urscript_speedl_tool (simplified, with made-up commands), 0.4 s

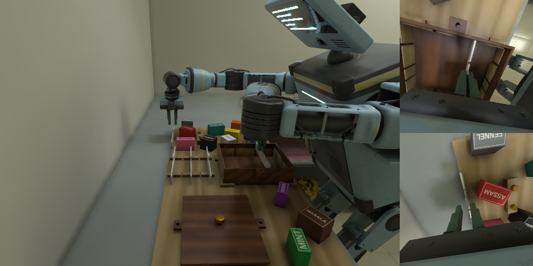R -128 413 1116, 0 100 2, 100 0 4, 19. L 248 414 849, 4 100 2, 100 -4 4, 3. Base. Camera 511, 1 39 92, 100 -2 0

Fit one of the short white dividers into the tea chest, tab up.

right: speedl(in_tool([0.000, 0.000, 0.000, 0.00, 0.00, 0.00]), a=5)
right: rq_move(210)
left: speedl(in_tool([-0.001, 0.006, 0.017, 0.09, 0.00, 0.00]), a=5)
left: rq_move(246)
set_base([0.000, 0.000, 0.000])
